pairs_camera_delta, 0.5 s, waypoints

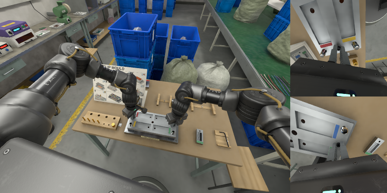R 176 176 723, 1 66 75, 95 -24 20, 12. L -78 136 757, 0 66 75, -64 57 -50, 11. Base. Camera 759, 0 -66 -75

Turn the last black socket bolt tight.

R: position x=+0 y=+0 z=+0 rotation rx=+0.0 ry=-12.9 rz=-14.8 grip=+15 | L: position x=+0 y=+0 z=+0 rotation rx=+0.2 ry=+0.6 rz=+0.6 grip=-11 | base forward=+0 left=+0 turn_left=+0.1
